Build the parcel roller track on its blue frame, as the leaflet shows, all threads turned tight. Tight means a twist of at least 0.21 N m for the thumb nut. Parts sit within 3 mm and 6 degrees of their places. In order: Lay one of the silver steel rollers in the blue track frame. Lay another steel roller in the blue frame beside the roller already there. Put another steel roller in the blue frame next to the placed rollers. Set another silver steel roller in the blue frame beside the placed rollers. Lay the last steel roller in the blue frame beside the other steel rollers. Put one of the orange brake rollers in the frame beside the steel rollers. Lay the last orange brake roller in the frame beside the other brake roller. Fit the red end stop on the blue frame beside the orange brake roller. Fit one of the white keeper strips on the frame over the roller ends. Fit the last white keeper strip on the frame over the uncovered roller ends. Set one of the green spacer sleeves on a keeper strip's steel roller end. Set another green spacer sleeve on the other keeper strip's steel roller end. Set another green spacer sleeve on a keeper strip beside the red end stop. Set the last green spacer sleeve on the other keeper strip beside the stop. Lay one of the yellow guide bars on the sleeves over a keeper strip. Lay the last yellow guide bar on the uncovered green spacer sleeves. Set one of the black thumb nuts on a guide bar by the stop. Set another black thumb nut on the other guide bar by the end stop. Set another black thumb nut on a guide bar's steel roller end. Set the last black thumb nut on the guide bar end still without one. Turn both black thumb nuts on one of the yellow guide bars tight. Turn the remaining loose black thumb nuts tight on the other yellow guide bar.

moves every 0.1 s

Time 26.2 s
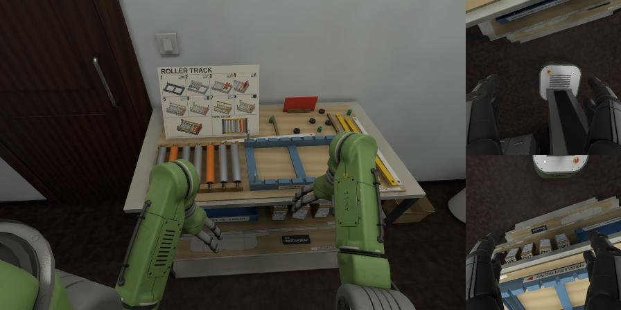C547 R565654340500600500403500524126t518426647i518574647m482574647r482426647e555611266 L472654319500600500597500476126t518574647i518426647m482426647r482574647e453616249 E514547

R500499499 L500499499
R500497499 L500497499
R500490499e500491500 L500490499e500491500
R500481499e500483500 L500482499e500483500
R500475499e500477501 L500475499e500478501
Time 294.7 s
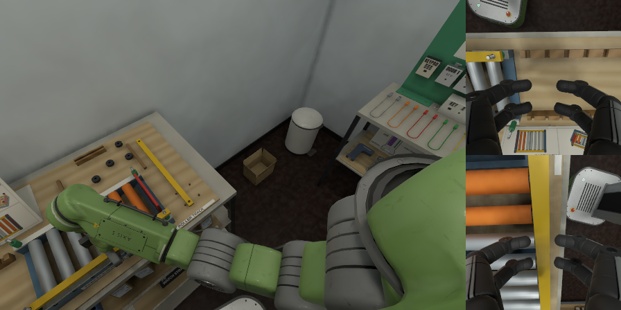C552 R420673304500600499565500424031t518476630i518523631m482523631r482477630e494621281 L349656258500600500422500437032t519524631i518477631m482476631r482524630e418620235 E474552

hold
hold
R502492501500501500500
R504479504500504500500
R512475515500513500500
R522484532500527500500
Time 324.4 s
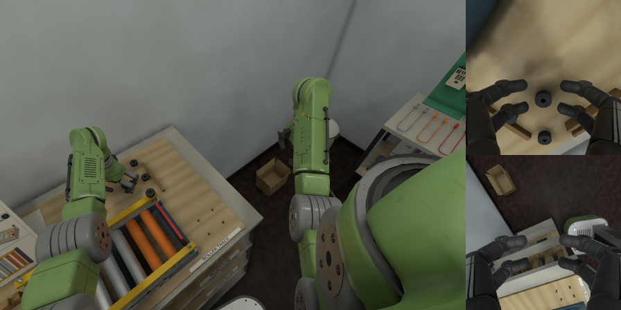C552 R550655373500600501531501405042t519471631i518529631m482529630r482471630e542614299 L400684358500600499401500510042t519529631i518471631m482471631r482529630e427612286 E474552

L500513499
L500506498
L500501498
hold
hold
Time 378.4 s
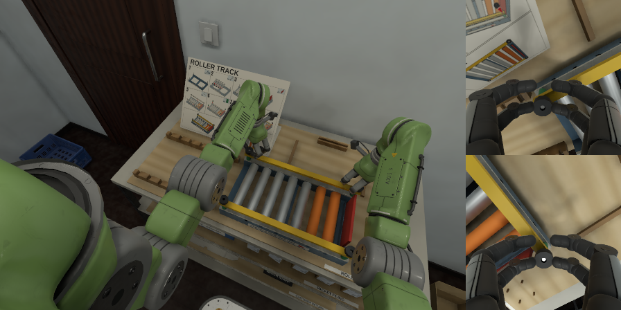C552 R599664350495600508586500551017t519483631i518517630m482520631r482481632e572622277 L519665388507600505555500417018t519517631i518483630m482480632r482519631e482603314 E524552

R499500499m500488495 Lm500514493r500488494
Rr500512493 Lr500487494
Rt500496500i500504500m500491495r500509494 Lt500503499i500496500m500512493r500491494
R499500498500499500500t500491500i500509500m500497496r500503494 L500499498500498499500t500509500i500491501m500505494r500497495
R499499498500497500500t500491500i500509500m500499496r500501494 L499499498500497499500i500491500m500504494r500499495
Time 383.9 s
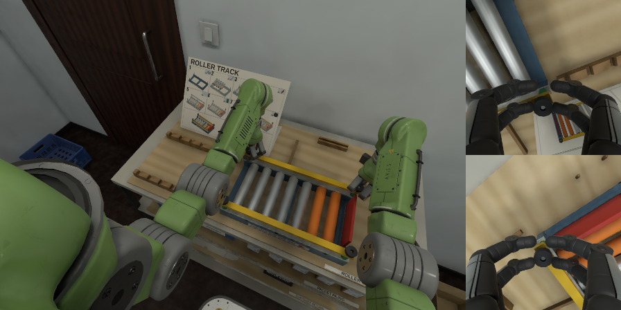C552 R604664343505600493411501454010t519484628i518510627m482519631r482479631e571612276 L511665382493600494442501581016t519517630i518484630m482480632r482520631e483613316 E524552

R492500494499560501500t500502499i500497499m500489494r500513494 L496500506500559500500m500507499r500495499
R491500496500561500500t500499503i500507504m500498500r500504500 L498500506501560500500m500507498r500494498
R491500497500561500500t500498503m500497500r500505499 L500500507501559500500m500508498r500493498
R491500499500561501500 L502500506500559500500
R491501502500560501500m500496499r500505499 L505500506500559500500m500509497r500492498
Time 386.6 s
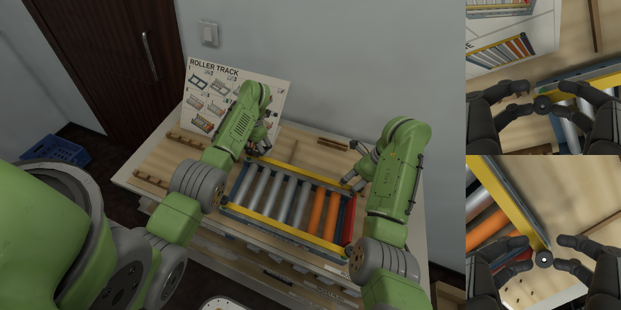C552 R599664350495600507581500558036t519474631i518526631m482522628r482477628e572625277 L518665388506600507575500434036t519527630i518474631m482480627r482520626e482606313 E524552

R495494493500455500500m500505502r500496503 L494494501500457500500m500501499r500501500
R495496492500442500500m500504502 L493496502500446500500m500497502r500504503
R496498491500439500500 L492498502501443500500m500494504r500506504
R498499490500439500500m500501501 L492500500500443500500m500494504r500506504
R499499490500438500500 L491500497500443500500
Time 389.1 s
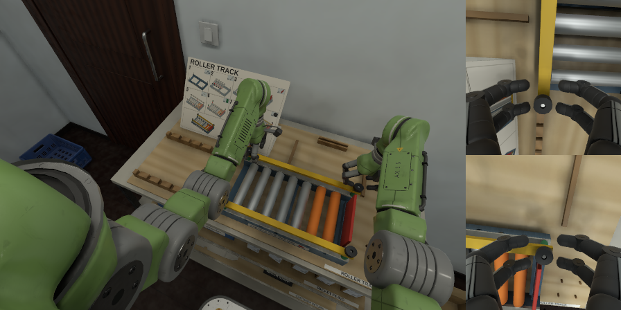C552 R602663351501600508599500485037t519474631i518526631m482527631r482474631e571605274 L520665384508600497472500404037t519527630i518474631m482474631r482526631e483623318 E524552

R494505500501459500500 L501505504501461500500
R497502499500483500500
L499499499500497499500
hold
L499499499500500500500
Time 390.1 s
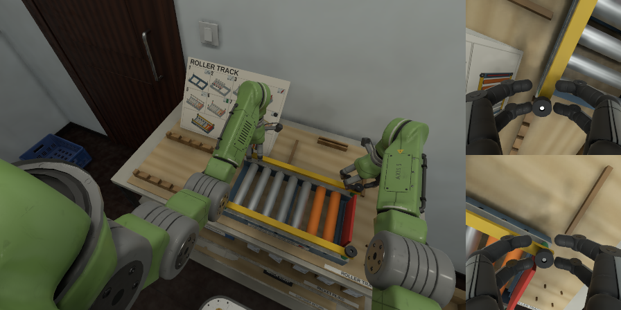C552 R601665351499600509600500507028t519478631i518522631m482522630r482478631e571605274 L520666385508600499493500400028t519522630i518478631m482477631r482522631e483625317 E524552

R501499499500508500500t500502500i500495500m500495500r500505500 L500499497500508500500i500505500m500499500r500495500
R503499498500525500500t500502500i500495500m500495500r500505500 L499499495500524500500t500498500i500504500m500499500r500495500
R506499497500546500500t500503500i500497500m500501500r500501500 L497499492500543500500t500497500i500503500r500500499
R507500495500558500500t500503500 L495499492500554500500r500501500
R507500494500561500500t500501499i500495498m500494498r500505498 L494499493500557500500t500501500i500502499m500503499r500497499
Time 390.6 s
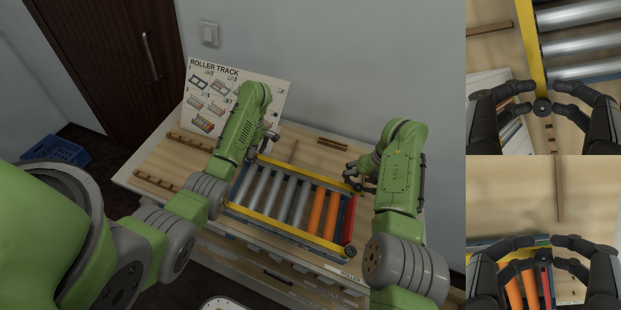C552 R604664350505600507582500442019t519482631i518517631m482521631r482480631e571608274 L519666382506600495434500425020t519519630i518483631m482476631r482521631e483623317 E524552

R506500493500561500500t500501498i500495497m500492497r500507497 L493500494500557500500t500495497i500511495m500512495r500487495
R506499492500561499500t500501498i500494497m500492497r500508497 L492500495500557500500t500488493i500520488m500522489r500477488
R504500491500560499500t500502499m500492497r500509497 L492499497500557500500t500484491i500524484m500526484r500472482
R502500490500560500500i500497499m500491496r500510496 L492499499500557500500t500491495i500514491m500523486r500475484
R500500490500561500500t500502500i500497499r500511496e502500504 L492499500500557500500t500507505i500486508m500504501r500498500e501494502
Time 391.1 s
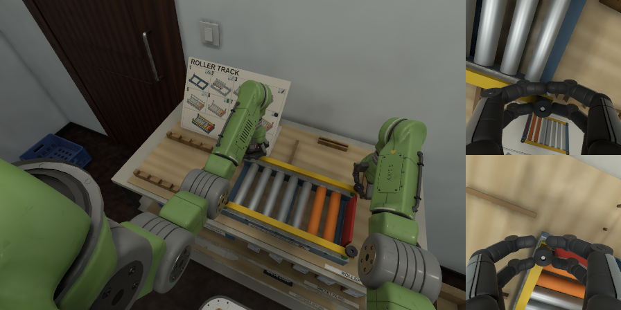C552 R606664346509600499485501401011t519484629i518511628m482519631r482480631e571611275 L515666380499600492402500518000t519510625i518497623m482480630r482519630e484620317 E524552

R499500490499561500500t500500502i500506503m500498500r500503499 L493499502500557500500r500497500
R497500490499561500500t500499502m500498500r500504499 L494499503500557500500m500505501
R495500490500561500500m500497500r500505499 L495499504500557500500m500506500r500495500
R493501492500561500500m500497499 L496500506500557500500m500506499r500495499
R492501494500561501500m500497499r500506499 L497500506500557500500m500507498r500494498
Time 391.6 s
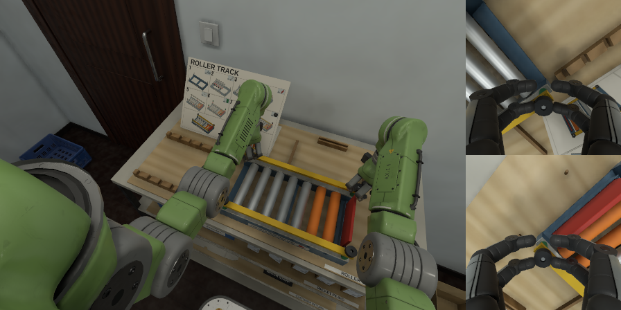C552 R603664342504600492405501470017t519483631i518517631m482518631r482480631e571613276 L511666384493600497465501594018t519517630i518484631m482481632r482521632e483617316 E524552

R491501497499561501500 L499500507500557500500r500493498
R490501499499561501500r500506498 L502500507500557500500r500492497
R491501500500561501500r500506498 L504500507501558500500m500507497r500491497
R491501502500561501500m500496498r500507498 L505500506501558500500r500491497e500490499
R492501504500561501500 L507500504501557500500r500490497e500489498
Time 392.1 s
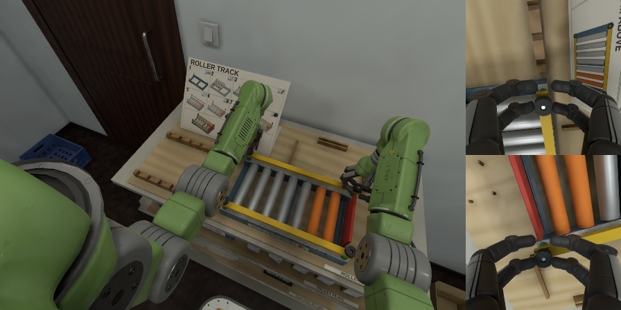C552 R599665343494600494431500572018t519483631i518517631m482519631r482481631e572618277 L511666388493600505563500578018t519517630i518483631m482481632r482520632e483614315 E524552

R494501505500560501500 L508500503500557500500m500508496r500490496
R496501506500560501500m500495498r500507497 L509500501500557500500m500509496r500490496
R497501507500561501500r500507497 L509500500500557500500m500509496r500489496
R500501507500561500500m500494498 L510500498500557499500m500510495r500489495
R502501507500561501500m500493498 L510500497500557499500r500489495
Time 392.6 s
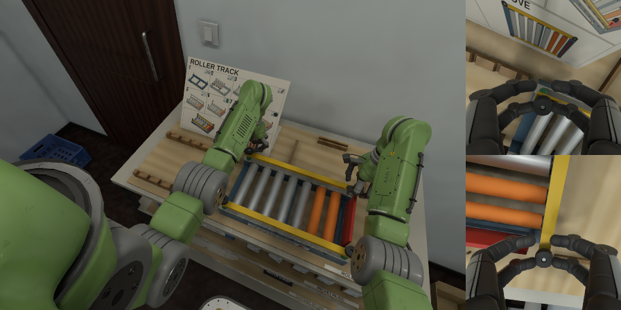C552 R597664348492600503533500594018t519483631i518517631m482519631r482482631e573622278 L516666390501600508599500486018t519517630i518483631m482480632r482519632e483609314 E524552

R504501506500561501500r500508497 L509500495500557500500m500511494r500489495
R505501505500559500500 L508500493501555500500r500488495
R504501502501541500500m500492498 L505500494500538499500m500512494
R501500499501518500500m500492497r500508496 L502500496500517499500m500513493r500488494
Rm500491497r500508496
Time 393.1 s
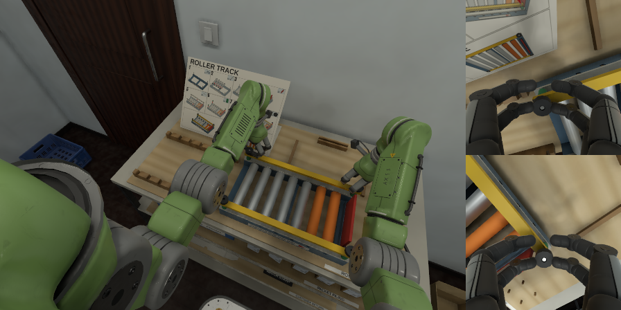C552 R599664350496600508587500550018t519483631i518517631m482519631r482482631e573625277 L518666388506600506570500428018t519517630i518483631m482479632r482518631e482607314 E524552

R499501498r500508496 Lm500514493
Rm500490496 Lm500515493r500488494
R500499498500500500500r500509496 Lm500515492
Lm500516492
Rm500489496r500509495
R499499498 Lm500517492r500487494
Rt500499500i500501500m500489495 Lt500501501i500498500m500516492r500488494
R499499498500499500500t500494500i500507500m500495496r500503496 L500499498500499500500t500507500i500493500m500510492r500494494
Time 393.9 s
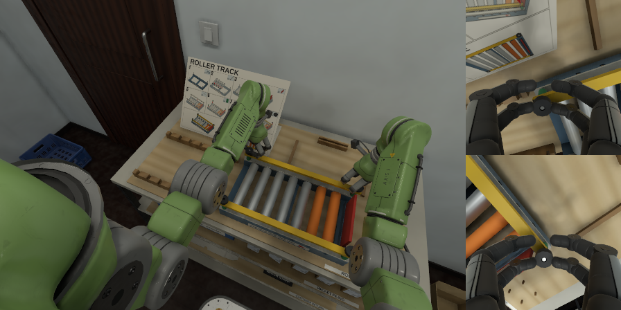C552 R599664350496600508587500550018t519483631i518517631m482519631r482482631e572625277 L518666388506600506570500428018t519517630i518483631m482480631r482518631e482607314 E524552

R499500498500497501500t500491500i500510500m500499496r500498496 L500499498500498500500t500509501i500490500m500507493r500498495
R499499498500496501500m500501496r500497496 L500498498500496500500t499507500i500492500m500506493r500500495
R498496498501494500500m500502497r500496497 L499495498500495500500m500505495r500501497
R497494495501480500500m500503499r500494501 L498492499501481500500t500501500m500504496r500502499
R495494493500459500500m500506502r500494503 L495492501501459500500m500503497r500503500
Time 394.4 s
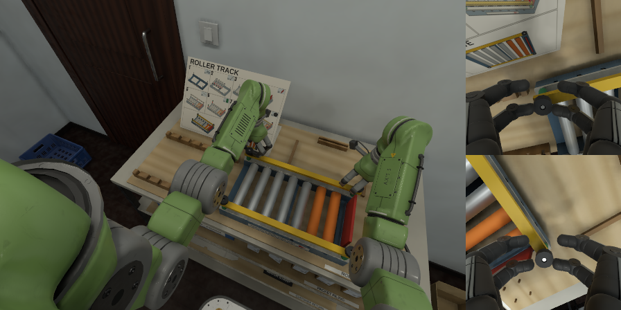C552 R598663350494600507578500563037t519474631i518527631m482521627r482478627e573625277 L518665388505600506579500438036t518526631i518474631m482480627r482520627e482607313 E524552

R495496491500444500500m500505503 L493495501500444500500m500501499r500505503
R496498491500439500500m500504503r500498502 L492497502500440500500m500497502r500505503
R498499490499439500500 L491499500500440500500m500493504r500504503
R500499491500439500500 L491500498500441501500m500493504
R501499490500439500500 L491499495500441501500
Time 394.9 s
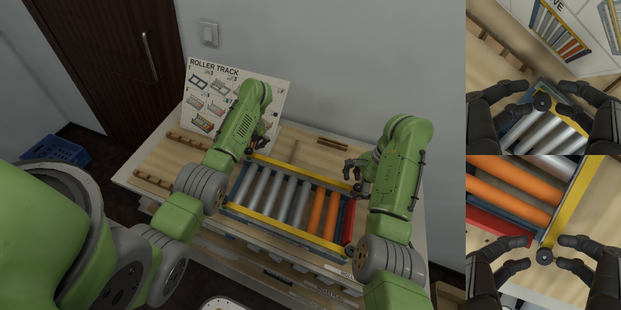C552 R597662346491600499494500600037t519474631i518527631m482526631r482474630e573620278 L514664389498600508596500527037t519526631i518473631m482477629r482526630e483611315 E524552

R503499490500439500500 L492498493500441500500
R504498491500439500500 L494499492500441500500
R506499493500438500500 L495499491500441501500
R508499495500438500500 L497500490500441501500
R509500497500439499500 L499500490500440500500
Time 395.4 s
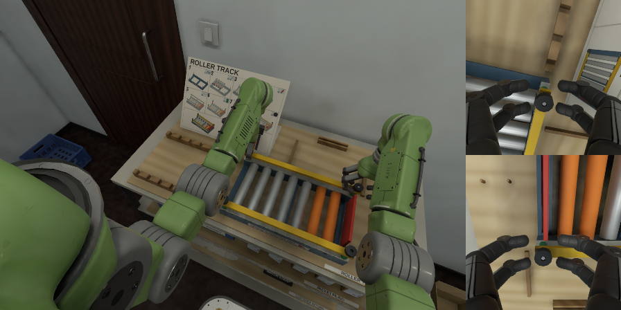C552 R600662342497600491404500528037t519474631i518527631m482526631r482474630e572615277 L511664385492600501511500599037t519526631i518473631m482474630r482526630e483613315 E524552

R509499499500439499500 L501499491500440500500
R508499500500439500500 L503499491500441500500
R507498502500439500500 L505499491500441500500
R506499504500439500500 L506499492500441500500
R505499506500439500500e499492499 L507499494500441500500
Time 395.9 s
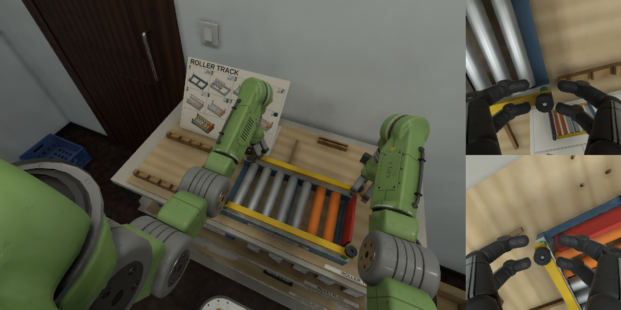C552 R605662343506600494432500426037t519474631i518527631m482526631r482474630e571611276 L513664381495600493417500556037t519526631i518473631m482474630r482526630e483617316 E524552

R504499507501439500500e499492498 L507499496499441500500
R502499507501439500500 L508499498500441500500e501505503
R500500507500439500500 L508499500500441500500
R498499508500439500500 L508499502500440500500
R496500507501439500500 L507499503500440499500
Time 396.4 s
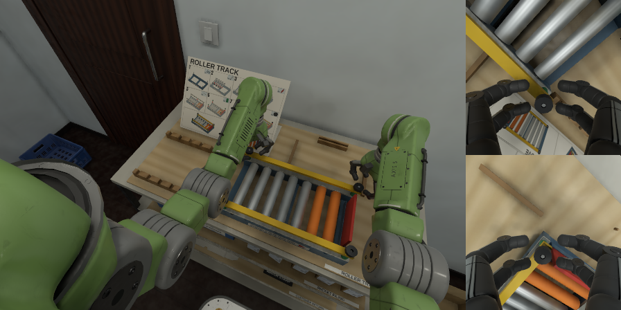C552 R606662348508600503537499407037t519474631i518527631m482526631r482474630e571607275 L518664381503600493412500453037t519526631i518473631m482474630r482526630e484621318 E524552

R494499506501439500500 L506501505500441499500
R492499504501439500500 L504505506500441500500
R491501503500439500500 L502506504500455500500
R491505501500440500500 L500502501501479500500
R493505500501455500500 L499499500501495500500
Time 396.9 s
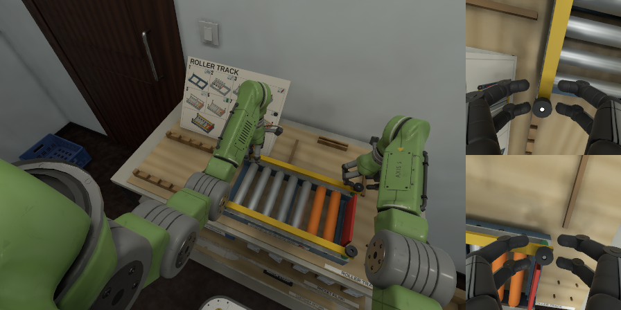C552 R602663351501600509600500491037t519474631i518527631m482526631r482474630e571604274 L520666384508600498476500403037t519526631i518473631m482474630r482526630e484625317 E524552

R496503499501478500500
R499500499
hold
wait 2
L500499498
hold
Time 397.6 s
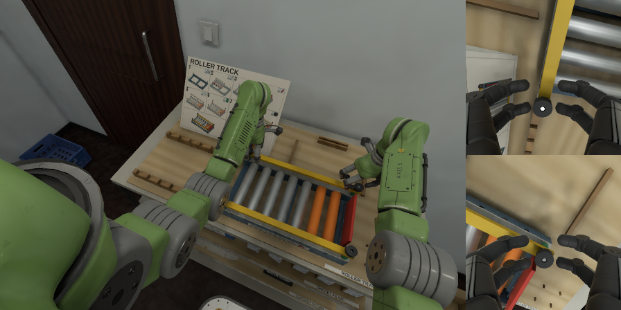C552 R601664351499600509599500511037t519474631i518527631m482526631r482474630e571604274 L520665384508600498476500403037t519526631i518473631m482474630r482526630e484625317 E524552

hold
L499499499
R500499499499501500500t500506500i500495500m500495500r500505500 Lt500493500i500505500m500505501r500495501
R500499499499503500500 L499499499500502500500r500495501
R500499499499505500500i500495500m500495500r500505500 L499498498500504499500i500505500m500505500r500495500
R500500498500506500500t500502500i500495500m500495500r500505500 L498498498500506499500i500505500m500500499r500494500
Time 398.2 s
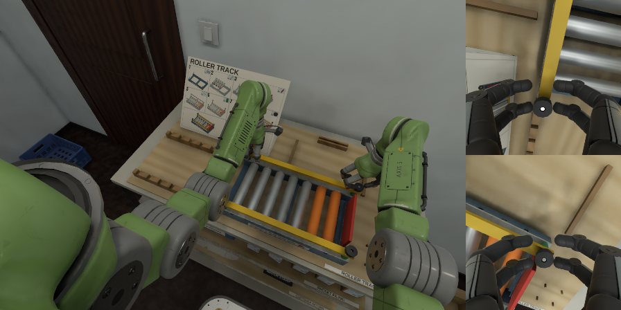C552 R601664351499600508600500507027t519479631i518522631m482522631r482478630e571604274 L520665384508600498473500404026t519520631i518478631m482478631r482522631e483625317 E524552

R502499498500519500500t500501500i500495500m500495500r500505500 L497499496500518500500i500505500
R505499497500540500500t500502500m500499500 L496499493500538500500t500499500r500499500
R507499496500555500500t500503500r500499500 L495499492500551500500t500502500i500501500m500501500r500498499
R508500495500560500500t500500499i500497499m500496498r500503499 L494500493500556500500t500497497i500507496m500509497r500491495
R507500493500561500500t500501498i500495497m500493497r500506497 L493499495500557500500t500491494i500516491m500518492r500482490
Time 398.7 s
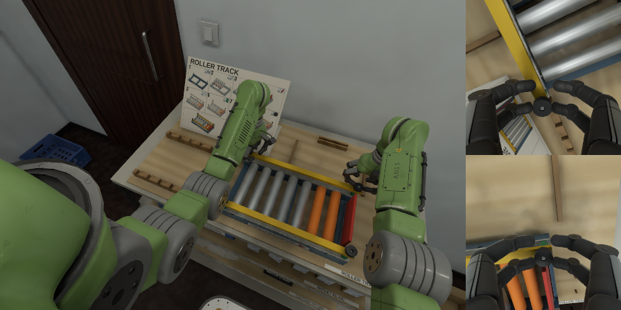C552 R604664350505600506579500439019t519482631i518517630m482520631r482480631e571607275 L518665381506600493419501442020t519519630i518483630m482478630r482519631e483623317 E524552

R505500492500561499500t500502498i500494497m500492497r500508497 L492499496500557501500t500485491i500523485m500526485r500474483
R504500491500561499500i500495498m500491497r500509497 L491499498500557501500t500489494i500516490m500523486r500475484
R502500490500561500500t500503499i500496499m500490496r500510496 L491499499500557500500t500497499i500504499m500520489r500478487
R500500489500561500500i500497499m500489495r500511495 L492499501500557500500t500507505i500486508m500504501r500498500
R498500489500561500500t500502499i500497499m500489495r500512495 L493499503500557500500t500507505r500497500
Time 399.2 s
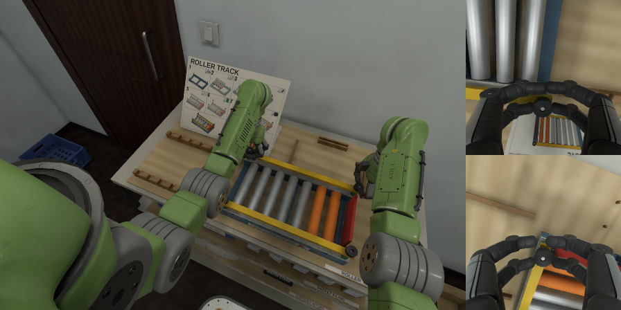C552 R606664346508600500491500400010t519484629i518511628m482519631r482480631e571610275 L514666381498600492405500531000t519510625i518496623m482480630r482519631e484618317 E524552

R496500490500561500500t500498502i500507503m500498499r500504499 L494499504500557500500m500505501
R495500491499561500500r500505499 L495499505500557500500m500506500
R494500492499560500500m500498499r500506499 L497500506500557500500t500501501i500498501r500495498
R492500494500560500500m500497499r500507498 L498500506501557500500m500507499r500494498
R491500496500561501500r500507498 L500500507501557500500m500507498r500493497
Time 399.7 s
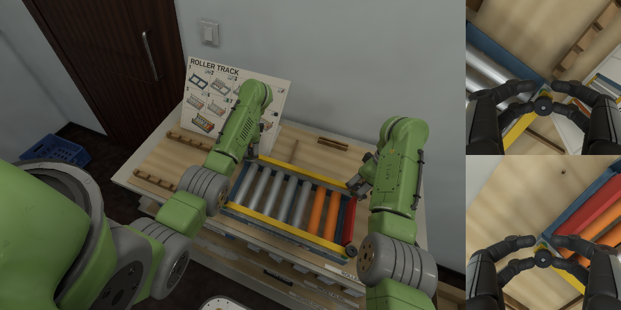C552 R604664342504600492407501463017t519483630i518517630m482519631r482480632e572614276 L511665384492600498478501597018t519517630i518483630m482480632r482521632e483615316 E524552

R490500498500561501500m500497499r500507498 L502500507500557501500m500507498r500492497
R490500501500561501500m500496499e502504503 L504500506500557501500
R491500502500561500500 L505500505500557500500m500508497r500491496
R492500504500561500500m500496498r500507497 L507500504500556499500r500490496
R494500505500560501500m500495498 L508500502500556499500m500508496
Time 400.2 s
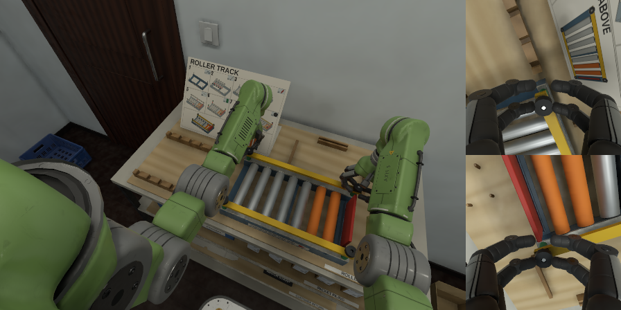C552 R599664343495600494426501567018t519483630i518517630m482519631r482482632e572618277 L512666389493600506572501569018t519517631i518483630m482481632r482521632e483613315 E524552

R496500506500560501500r500507497 L509500500501557499500m500509496r500489495
R497500507500561501500m500494498 L509500499501557500500
R500500507500561500500 L509500497500557500500m500509496r500488495
R502500507500561500500m500493497r500508496 L509500495500557500500m500510495
R504500506500561500500 L508500493500557499500r500487494
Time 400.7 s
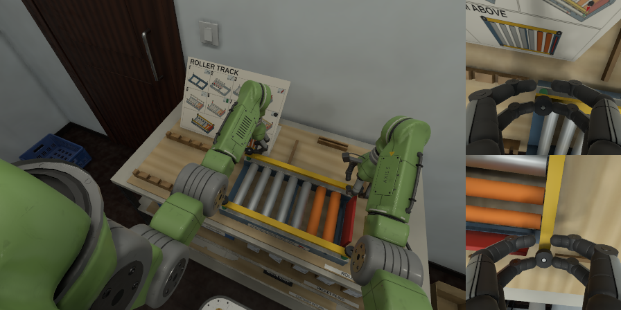C552 R597664348492600502537501593018t519483630i518517630m482519631r482482631e572623278 L517666389503600508593501463018t519517631i518483630m482481632r482520632e482611314 E524552

R506500505501561500500 L507500492500557499500
R505500503501548500500m500492497 L505500492500544499500
R503500500501524500500r500508496 L502500494500522500500m500512494r500487493
Rm500491497 Lr500487493
R500500497500501500500 Lm500513494r500486493
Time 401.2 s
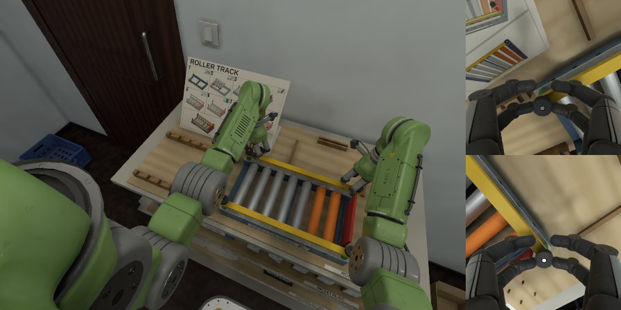C552 R599664350496600507586500551018t519483630i518517630m482519631r482482631e572625278 L519666388507600505555501417018t519517631i518483630m482480631r482519631e482609314 E524552

Rm500490496 Lm500514493
Rr500509495 Lm500515493r500486493
R499499498m500489496
Lm500516493
Lr500485492
Rm500488495 Lm500517492
hold
Rm500487495 Lm500518492
Rr500510494 Lm500518491r500484491
Lm500519491
Rt500496500i500504500m500491495r500506494 L499499498t500504500i500496500m500515492r500488492
R499499497500499500500t500491500i500509500m500497495r500500495 Lt500509500i500491500m500509493r500494493
